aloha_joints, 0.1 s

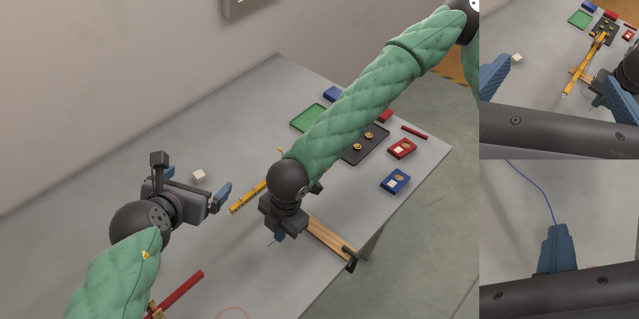R joints 126 31 -124 124 -71 63 -5, 597 -50 104, 0 1 -100, -100 8 0, 0. L joints 140 49 -131 118 -22 20 -46, 717 79 338, 31 -83 -47, -94 -35 0, 110. Torso joints 515. Camera 338 392 939, 44 -50 -74, -76 -66 0
[2.447, 0.847, -2.291, 2.063, -0.377, 0.349, -0.807, 1.00, 2.198, 0.534, -2.157, 2.168, -1.233, 1.096, -0.092, 0.00, 0.515]

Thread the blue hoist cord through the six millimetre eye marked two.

[2.442, 0.847, -2.289, 2.063, -0.377, 0.346, -0.809, 0.64, 2.242, 0.581, -2.131, 2.162, -1.172, 1.164, -0.210, 0.00, 0.515]
